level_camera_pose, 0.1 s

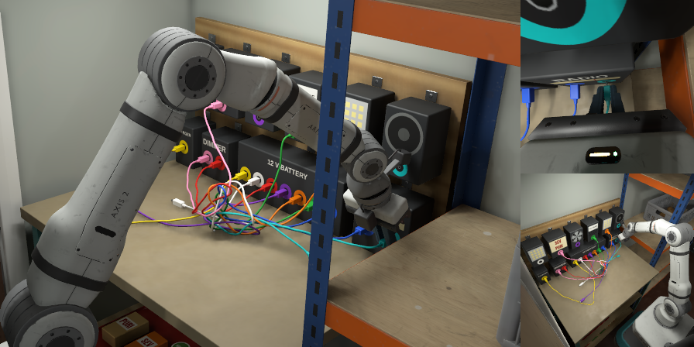R 262 606 1115, 34 87 34, 71 0 -71, 11. Camera 667, 2 40 92, 100 -4 0
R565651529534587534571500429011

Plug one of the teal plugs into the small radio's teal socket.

R567651530535587535571500429000
